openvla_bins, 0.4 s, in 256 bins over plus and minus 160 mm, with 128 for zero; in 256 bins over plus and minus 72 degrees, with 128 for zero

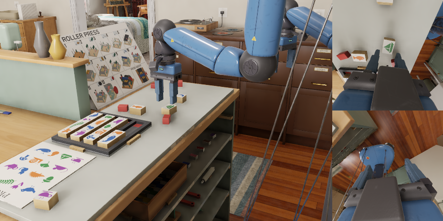R 464 -175 1348, 3 93 37, 81 -24 54, 94. L 2 -41 1136, 2 93 36, 82 19 -54, 45. Base. Camera 456, -3 -93 -37

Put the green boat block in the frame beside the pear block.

128 128 128 128 128 128 255 132 129 136 128 128 128 122 128 128 128
